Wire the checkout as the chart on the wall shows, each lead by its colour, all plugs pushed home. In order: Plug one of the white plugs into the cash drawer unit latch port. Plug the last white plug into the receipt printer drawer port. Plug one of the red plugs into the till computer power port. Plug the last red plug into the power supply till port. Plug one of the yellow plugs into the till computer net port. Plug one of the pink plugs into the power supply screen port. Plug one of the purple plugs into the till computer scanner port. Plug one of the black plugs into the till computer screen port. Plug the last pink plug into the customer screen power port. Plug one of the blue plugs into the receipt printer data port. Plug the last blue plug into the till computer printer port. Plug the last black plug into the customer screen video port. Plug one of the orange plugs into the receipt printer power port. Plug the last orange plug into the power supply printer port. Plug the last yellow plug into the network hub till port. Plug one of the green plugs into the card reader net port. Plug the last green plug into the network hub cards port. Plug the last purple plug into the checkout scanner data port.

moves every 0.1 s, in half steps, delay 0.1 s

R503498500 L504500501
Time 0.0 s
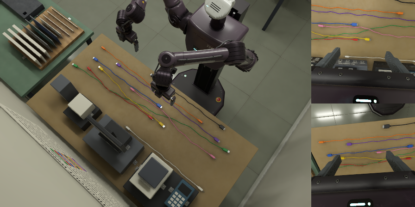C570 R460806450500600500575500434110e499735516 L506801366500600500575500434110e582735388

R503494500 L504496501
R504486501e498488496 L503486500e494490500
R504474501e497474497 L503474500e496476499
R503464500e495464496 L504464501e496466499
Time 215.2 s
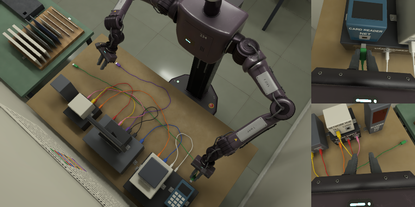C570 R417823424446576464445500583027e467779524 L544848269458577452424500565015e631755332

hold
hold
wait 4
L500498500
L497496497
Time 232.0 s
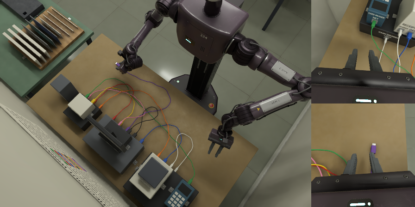C570 R439858446445576536556501583030e498818505 L567822295471576442410500544027e660754353

R513508515
hold
R500500503500502500500
hold
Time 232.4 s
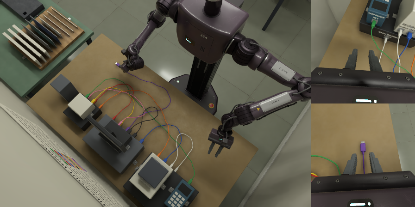C570 R443860449449575542565501576030e501819505 L567823295471576442410500544027e660754353

hold
hold
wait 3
R482520516499500498500
R465540530497500497500
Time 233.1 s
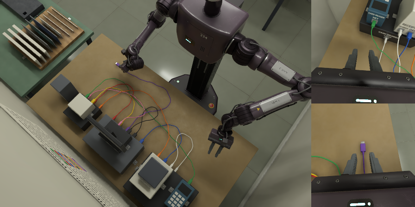C570 R443860449450575543565501576030e501819505 L567822295471576442410500544027e660754353

R462546536499502496500
R465544533
R479534518499500498500
R495524507
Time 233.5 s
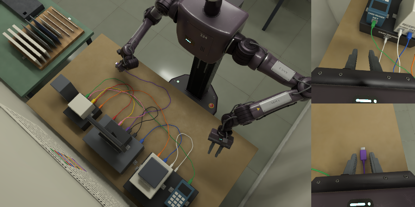C570 R435870456452577543566500575030e494815509 L567822295471576442410500544027e660754353

R501516502
R501510502
hold
hold
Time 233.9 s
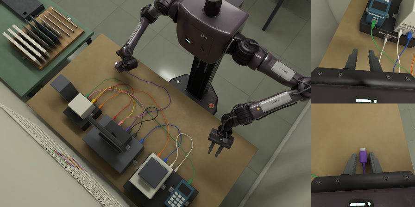C570 R434874457452577542566500575030e490813510 L567822295471576442410500544027e660754353

R501500502500500500470
hold
hold
hold
R500500503
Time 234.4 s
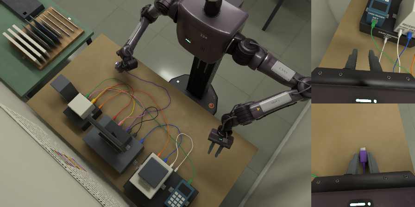C570 R434874456452577543566500575018e490813510 L567822295471576442410500544027e660754353

hold
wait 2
R485476489500494500500
R469452474500484500500
R452436460500474500500
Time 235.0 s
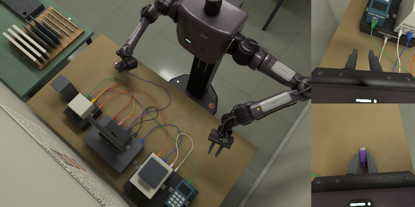C570 R433872455451577542565500576017e491813509 L567822295471576442410500544027e660754353

R438430453498462501500
R432446459498454501500
R431468467500450500500
R438486477500450500500
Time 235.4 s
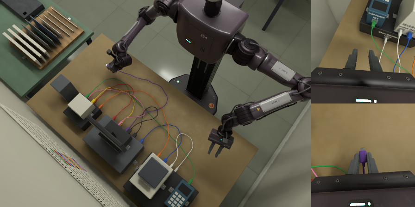C570 R420859446441577527542500591017e484811507 L567823295471576442410500544027e660754353

R444496482499454498500e399366549
R447502485497452497500e434374540
R447502482499448498500e451390527
R443500481497446500500
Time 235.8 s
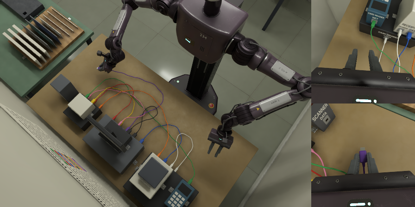C570 R407858440436577504506499600017e464785516 L566822296471576442410500544027e660754353

R440500480497446500500
R442502479497444500500
R443502481498444501500
R443502481498446501500
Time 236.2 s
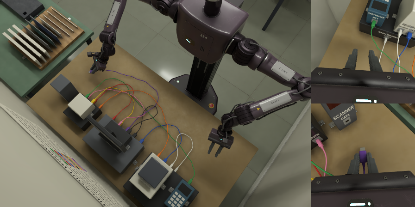C570 R394858436441577478465500594017e458771518 L567822295471576442410500544027e660754353

R439506476498446501500
R436522466500454500500
R434542455500466500500
R447546451499478498500
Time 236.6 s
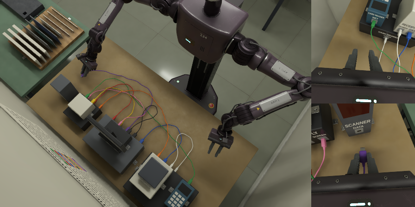C570 R380861430453577457432500573017e457777513 L567822296471576442410500544027e660754353

R466536461
R484520479
R499504496500500503500
hold
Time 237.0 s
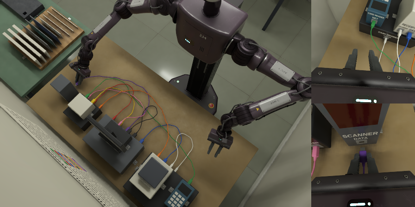C570 R371869421459577452425501566017e455788499 L566823295471576442410500544027e660754353

hold
R501500502
hold
R499498498
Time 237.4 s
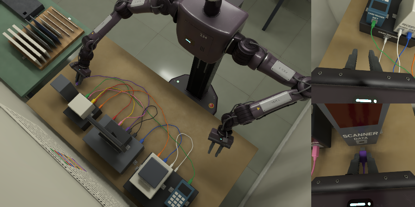C570 R371869421458577451425500566017e455788499 L567822296471576442410500544027e660754353

R497496497
R498496494
R496498493
R493498492
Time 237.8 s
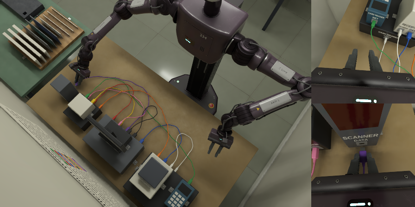C570 R370869420458577451425500566017e455788498 L567822296471576442410500544027e660754353

R496498493
R496498493
R495498494
R495496494
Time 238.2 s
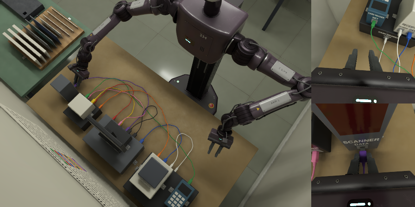C570 R368869418458577451425500566017e454789495 L567822295471576442410500544027e660754353

R493498492
R491498489
R488498489
R487498488
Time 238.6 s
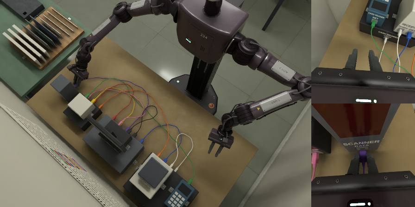C570 R368869417459577452424500565017e454789493 L567822296471576442410500544027e660754353

R484498485
R483498483
R484498485
R500500500498500501500
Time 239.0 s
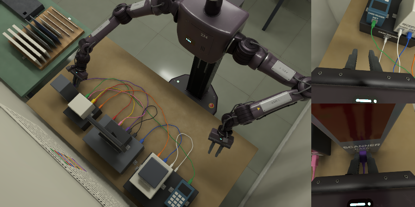C570 R367869416459578452424500565017e453789490 L567822296471576442410500544027e659754353

hold
hold
hold
hold
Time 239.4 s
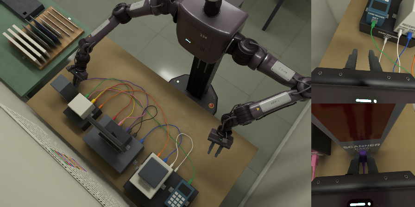C570 R367869416459578452424500565017e453789491 L567823295471576442410500544027e659754353

hold
R501498502500500500500
hold
hold
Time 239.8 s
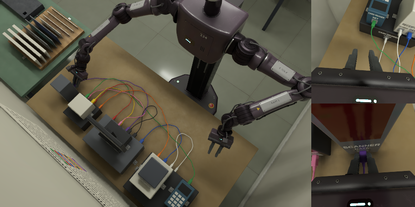C570 R367869416459578452424500565017e453789491 L567822295471576442410500544027e660754353

hold
R501498502500500500512
hold
hold
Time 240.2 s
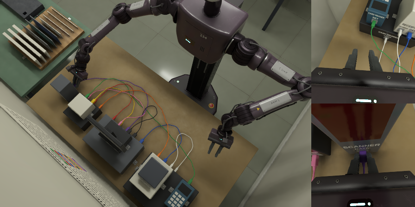C570 R367869416459578452424500565017e453789491 L567822295471576442410500544027e660754353

hold
hold
hold
R505492506498500501500
R515474517497502503500
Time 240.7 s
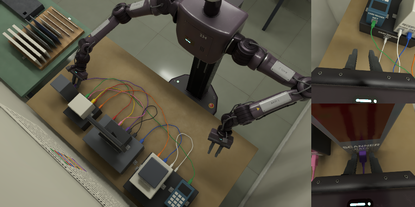C570 R367869416459578452424500565029e453789492 L567822296471576442410500544027e660754353

R529452530
R546434540500502500500
R560424538500504500500
R572426522500508500500
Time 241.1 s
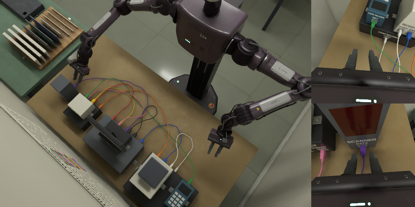C570 R372860422457577452425500566029e455782505 L566822296471576442410500544027e660754354

R580430507500512500500
R584432498500514500500
R585432497498514501500
R585434497498514501500
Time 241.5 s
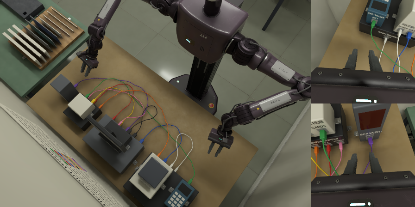C570 R389844425453577456431500573029e456763518 L567822296471576442410500544027e660754353

R585434497500516500500
R585436497500516500500
R578438498498514501500
R558454500500510500500
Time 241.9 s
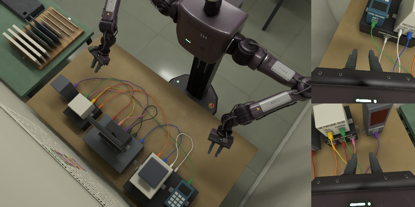C570 R408830424448576461440500580029e457743519 L567822295471576442410500544027e660754353

R535472501500506500500
R514486501
hold
hold
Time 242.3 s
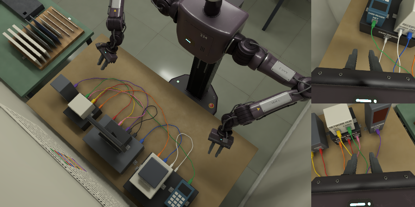C570 R417823424445576464444500583029e458739519 L567822295471576442410500544027e660754353

hold
hold
hold
hold
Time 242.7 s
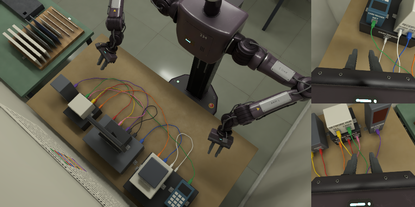C570 R417823424446576464444500583029e458739519 L567822295471576442410500544027e660754353

hold
hold
hold
hold
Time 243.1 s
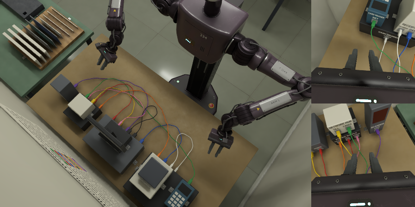C570 R417823424446576464444500583029e458739519 L567822295471576442410500544027e660754353

done
